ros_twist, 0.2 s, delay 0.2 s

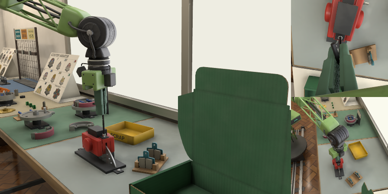R 1025 -91 152, -1 0 -100, 27 96 0, 4. Base. Camera 1285 -922 395, -15 97 -21, 99 15 -2

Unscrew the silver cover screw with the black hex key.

twist: {linear: {x: 0.002, y: -0.009, z: 0.000}, angular: {x: -0.01, y: 0.01, z: 1.52}}
gripper: {position: 0.000}
cmd_vel: {linear: {x: 0.000, y: 0.000}, angular: {z: 0.00}}
